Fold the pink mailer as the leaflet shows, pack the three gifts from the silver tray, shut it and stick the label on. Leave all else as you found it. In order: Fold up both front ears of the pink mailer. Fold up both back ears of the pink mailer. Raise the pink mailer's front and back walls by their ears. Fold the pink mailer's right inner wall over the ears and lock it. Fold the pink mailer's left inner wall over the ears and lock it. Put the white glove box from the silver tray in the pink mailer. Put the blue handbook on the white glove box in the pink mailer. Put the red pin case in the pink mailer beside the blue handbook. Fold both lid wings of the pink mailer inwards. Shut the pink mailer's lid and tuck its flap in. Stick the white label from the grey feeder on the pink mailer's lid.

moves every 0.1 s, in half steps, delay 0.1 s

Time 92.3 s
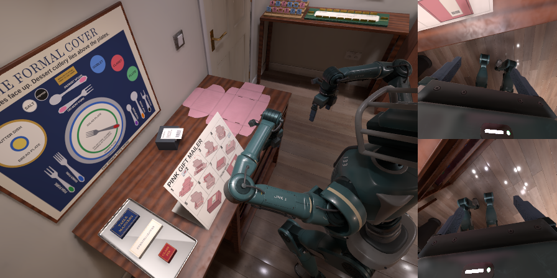C549 R607702454500600500580500560110e680659467 L537706404500600499581500559110e501661339

hold
R500496500 L500496500
R500486500e500486500 L500486500e500486500
R500470500e500468500 L500470500e500468500
R500456500e500456500 L500456500e500456500
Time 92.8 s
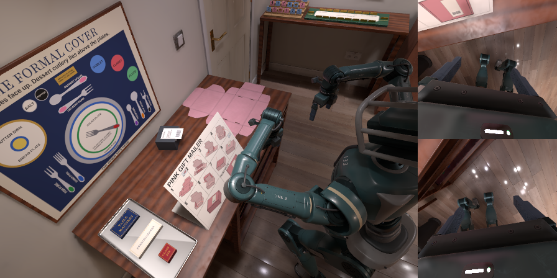C549 R607699454500600500580500560110e680656467 L537703404500600499581500559110e501658339

R500448500e498454499 L500448500e502454501
R500448500e498456499 L500448500e502456501
R500454500e500458500 L500454500e500458500
R500458500e500458500 L500458500e500458500
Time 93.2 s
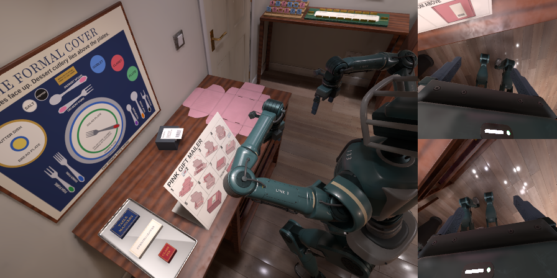C549 R607688454500600500580500560110e680647467 L537692404500600499581500559110e501649339

R500460500e500458500 L500460500e500458500
R500462500e500460500 L500462500e500458500
R500460500e500460500 L500460500e500460500
R500460500e500460500 L500460500e500460500
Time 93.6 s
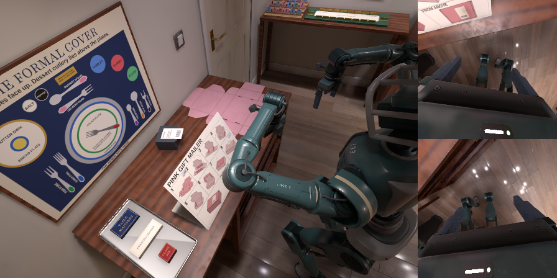C549 R607680454500600500580500560110e680638467 L537684404500600499581500559110e501640339

R500460500e500460500 L500460500e500460500
R500462500e500460500 L500462500e500460500
R500470500e502462501 L500470500e498464499
R500484500e502474501 L500484500e497474501
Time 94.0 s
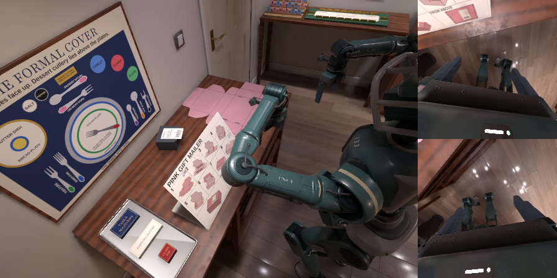C549 R607672454500600500580500560110e680630467 L537676404500600499581500559110e501632339

R500494500
hold
hold
hold
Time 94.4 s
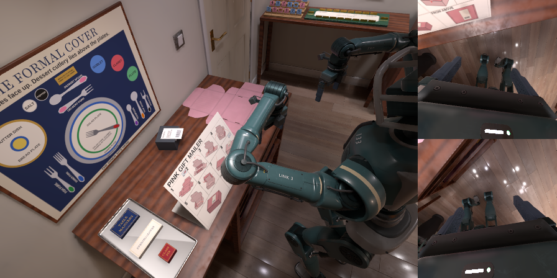C549 R607671454500600500580500560110e680628467 L537675404500600499581500559110e501630339

hold
E510501
E534504
E568508
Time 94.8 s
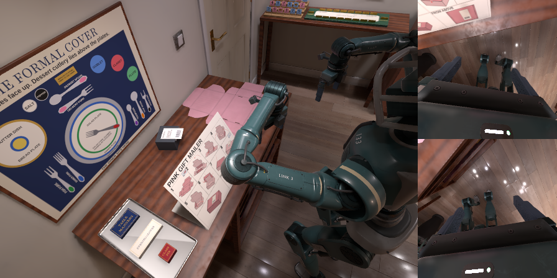C549 R607671454500600500580500560110e680628467 L537675404500600499581500559110e501630339

E600511
E620513
E624514
E609512
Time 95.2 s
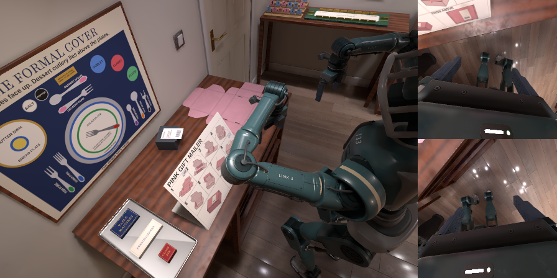C549 R607671454500600500580500560110e680628467 L537675404500600499581500559110e501630339

E578509
hold
hold
hold
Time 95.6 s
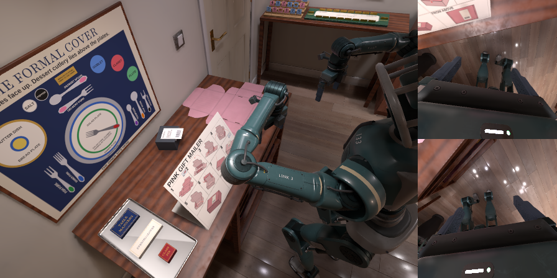C549 R607671454500600500580500560110e680628467 L537675404500600499581500559110e501630339

hold
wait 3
B500499500
B502497501
B504494503
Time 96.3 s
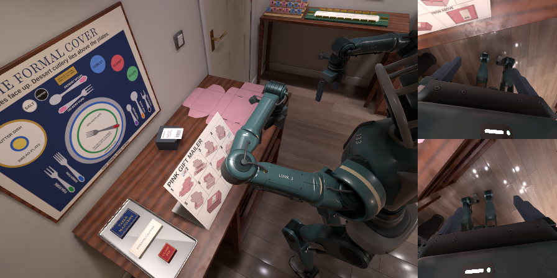C549 R607671454500600500580500560110e680628468 L537675404500600499581500559110e501630340

B506490504
B508486505
B511483506
B513480508
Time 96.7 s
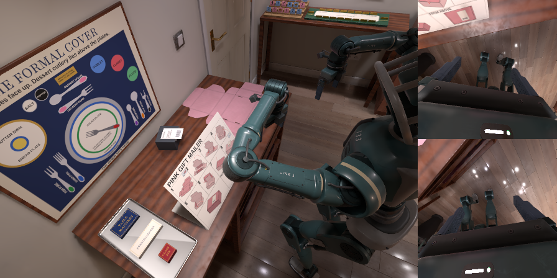C549 R608671459500600500580500561110e681628474 L539675408500600500580500560110e504630344

B514477509
B516474510
B517471510
B519469511
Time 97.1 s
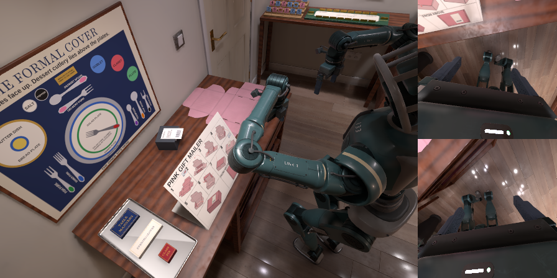C549 R610671469500600500578500563110e682628487 L541675417500600500578500562110e508630352

B521467513
B522465514
B522464514
B523462514
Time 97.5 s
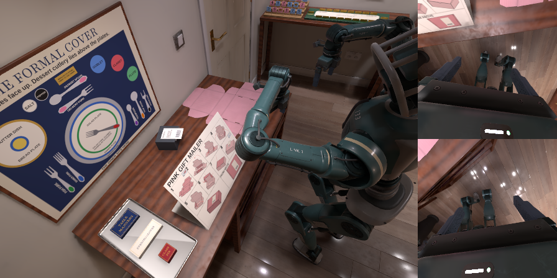C549 R611671484500600500575500566110e683628505 L545675429500600499576500565110e515630363

B524461515
B525460515
B525460515
B525460515
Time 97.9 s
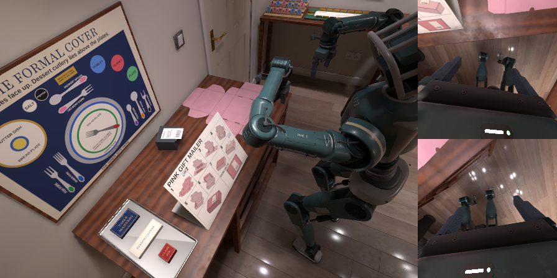C549 R613671501500600500573500569110e683628525 L549675443500600499573500568110e522630376

B525460516
B525460515
B525461515
B524462514
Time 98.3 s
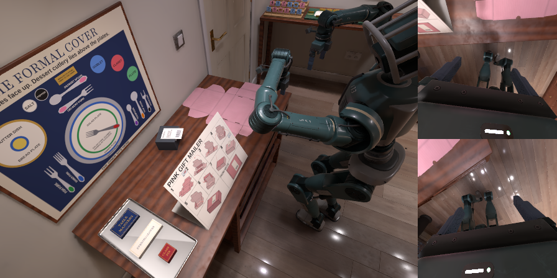C549 R613671519500600500569500572110e683628546 L552675458500600499570500571110e528630390

B522464514
B521465513
B520467513
B519470512
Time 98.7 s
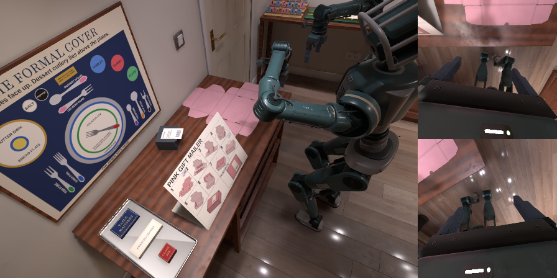C549 R613671535500600500567500575110e682628564 L555675472500600499567500574110e533630402

B518472511
B516475509
B514477508
B511480507
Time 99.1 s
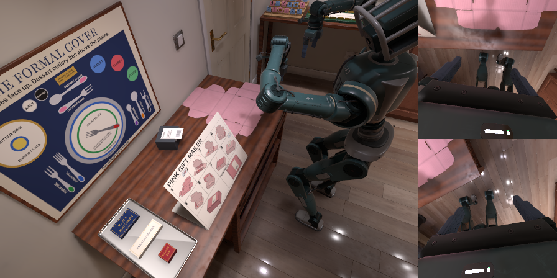C549 R612671547500600500564500577110e680628578 L556675482500600499565500576110e536630412

B510483506
B508487505
B506491504
B504494503
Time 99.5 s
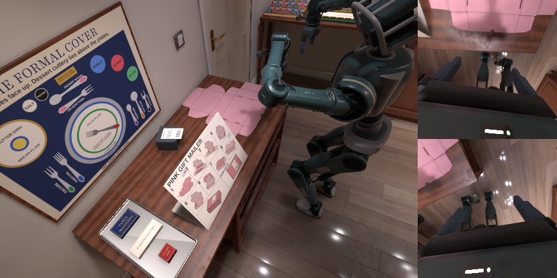C549 R612671554500600500563500578110e679628585 L557675488500600499564500577110e538630417

hold
hold
hold
hold
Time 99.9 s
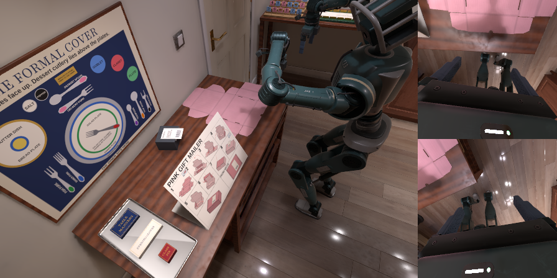C549 R612671555500600500563500578110e679628586 L557675489500600499563500577110e538630417

hold
hold
L502500500
L508502502500498496500
L518504505503494490500
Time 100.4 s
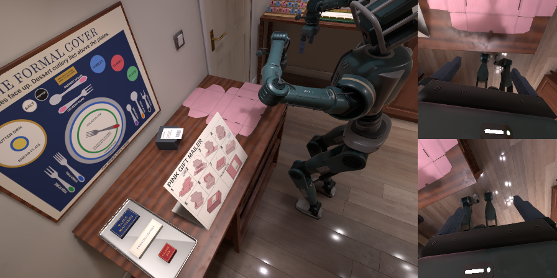C549 R612671555500600500563500578110e679628586 L557675489501600499563500578110e538630417

L526506507503490486500e500500498
L534506508503488480500e500498494
L546504510505484474500e502496496
L555502513506480470500e500502496
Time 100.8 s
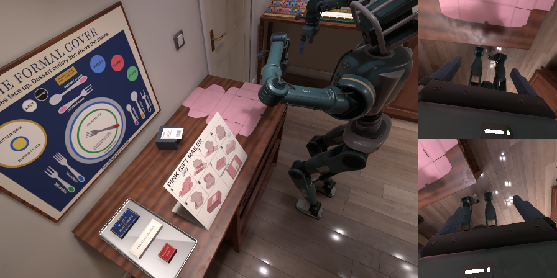C549 R612671555500600500563500578110e679628586 L564676491515599503555489583110e538630417

L563500515504476464500e500502498
L569496518500472458500e498504498
L573488520498466454500e498504496
L577482522497460448500e500504494
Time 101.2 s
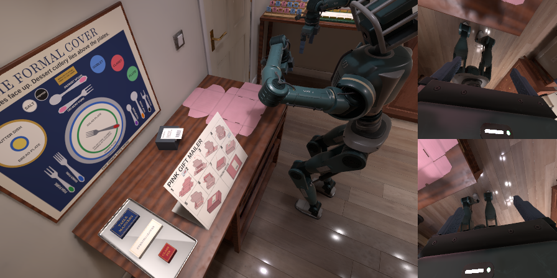C549 R612671555500600500563500578110e679628586 L579676494541591509532476592110e538631417

L579472526493454444500e500502492
L574460532487450439500e500502494
L568450540481444433500e498504494
L558444545476440429500e498506494
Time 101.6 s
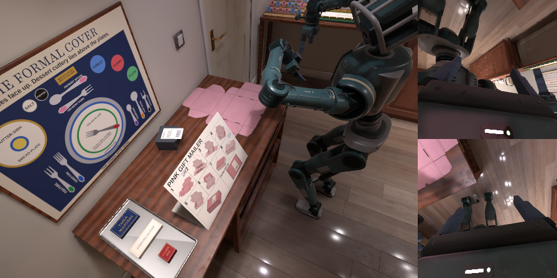C549 R612671555500600500563500578110e679628586 L594668501570568523486481597110e538631415

L543440550470438424500e498506494
L525438557462434420500e500504492
L505440564456432418500e500504492
L482446569450430413500e500506492
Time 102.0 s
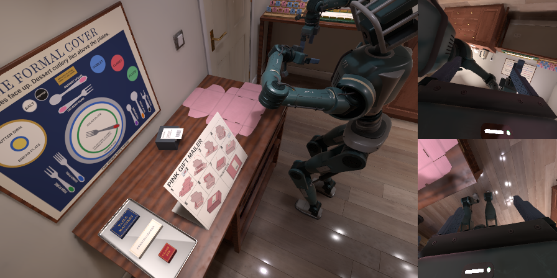C549 R612671555500600500563500578110e679628586 L601655513582533547444527578110e538632414

L460456574447430411500e498506494
L434468579443426407500e498506494
L408478581443422405500e498506496
L386490578445420405500
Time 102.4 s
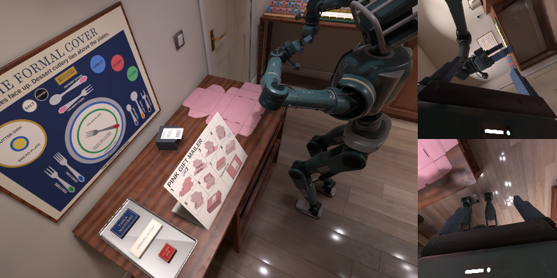C549 R612671555500600500563500578110e679628586 L588648529561510579455586523110e538633413

L368498569449418407500
L357508557453418409500
L354516538458420416500
L357526519462420420500
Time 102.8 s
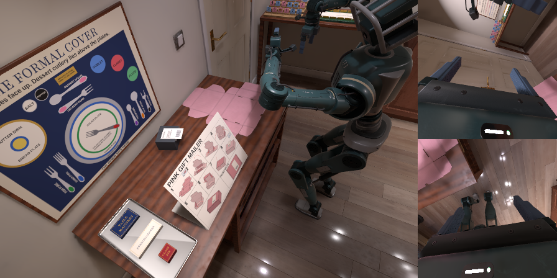C549 R612671555500600500563500578110e679628586 L559650541515517597519596480110e538632414

L368536499464420422500e497504510
L383546482466422424500e495508510
L402554467468426426500e497504510
L420556454470428430500e499500512
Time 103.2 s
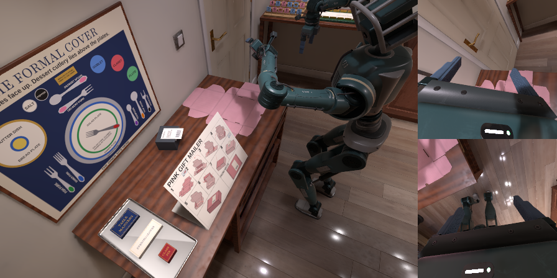C549 R612671555500600500563500578110e679628586 L534659539479544587576563487110e537633416

L439556443469430434500e499500510
L457552436469434438500e500500508
L472546430469438444500e500500508
L484538429469442448500e500498508
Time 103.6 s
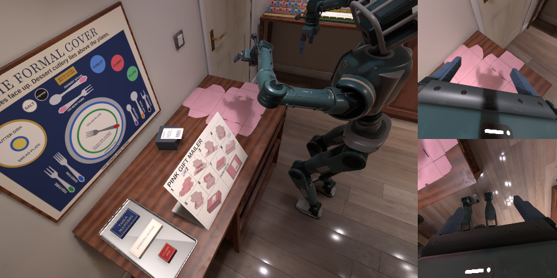C549 R612671555500600500563500578110e679628586 L524670526470574560595523520110e537633418

L492530429470446454500e500498508
L500522432470450460500e500498508
L505516434472456464500e500500508
L511508439472460468500e500500508
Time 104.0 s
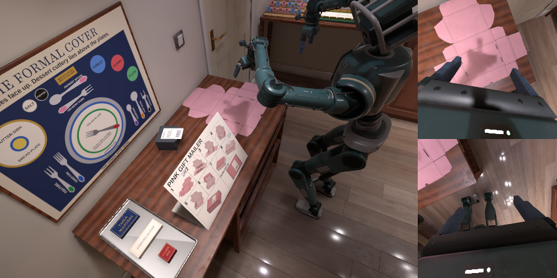C549 R612671555500600500563500578110e679628586 L524675511478592533586502551110e537633419

L513504443473466473500e500500508
L517500451475470475500e500500506
L516498455479474479500e500500504
L514496463481478483500e500500502
